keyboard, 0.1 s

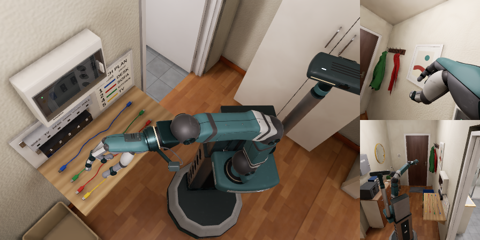R -131 663 214, -60 63 -48, -77 -63 14, 18, tips 15 23 124, 16 70 125, 6 43 74. Base. Camera 1373, 9 87 48, 99 -11 0

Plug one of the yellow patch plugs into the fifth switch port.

> a15 f19 w2 k1 e1 l1
